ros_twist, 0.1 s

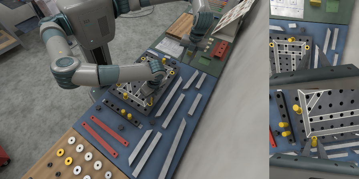R 671 6 93, 0 0 -100, -1 100 0, 23. L 623 322 168, 0 0 -100, 86 50 0, 38. Base. Camera 899 -263 755, -44 30 -85, 60 80 -2

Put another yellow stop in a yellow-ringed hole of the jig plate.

right_twist: {linear: {x: 0.000, y: 0.000, z: 0.000}, angular: {x: 0.00, y: 0.00, z: 0.00}}
right_gripper: {position: 0.012}
left_twist: {linear: {x: 0.000, y: 0.000, z: 0.000}, angular: {x: 0.00, y: 0.00, z: 0.00}}
left_gripper: {position: 0.038}
cmd_vel: {linear: {x: 0.000, y: 0.000}, angular: {z: 0.00}}
